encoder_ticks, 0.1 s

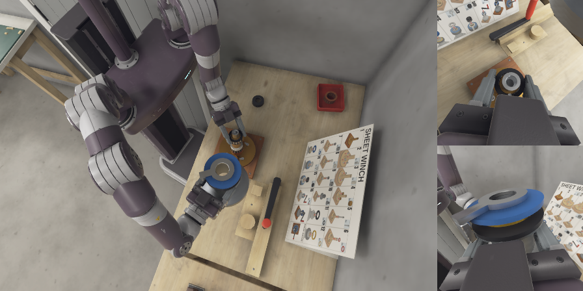R joints 28 51 26 74 -115 -98 25, 464 -175 320, 2 100 -8, 100 -2 1, 74. L joints -31 26 44 118 1 -53 0, 395 -7 189, 61 -35 -71, -50 -86 0, 51. Torso joints 895. Base. Camera 619 -305 1033, -28 26 -92, 84 54 -11
2362,2631,2344,2889,736,928,2337,74,1699,2349,2543,3390,2056,1450,2045,51,895,0,0,2048

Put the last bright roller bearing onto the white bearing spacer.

2363,2622,2358,2878,737,922,2341,65,1700,2447,2536,3353,2055,1396,2045,41,895,0,0,2048
